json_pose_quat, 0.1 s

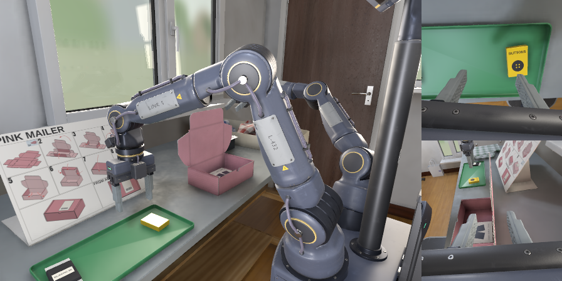R 592 -171 267, -5 91 -41, 100 6 0, 46. L 438 420 104, 0 -1 -100, -2 -100 1, 76. Base. Camera -133 734 447, 66 -70 -28, -72 -69 1
{"right": {"position": [0.592, -0.171, 0.267], "rotation": [0.395, -0.576, -0.609, -0.374], "gripper": 0.046}, "left": {"position": [0.438, 0.420, 0.104], "rotation": [0.004, 1.000, -0.009, -0.001], "gripper": 0.076}, "base": [0.000, 0.000, 0.000]}

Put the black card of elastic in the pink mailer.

{"left": {"position": [0.430, 0.482, 0.098], "rotation": [0.001, 1.000, -0.018, 0.001]}}
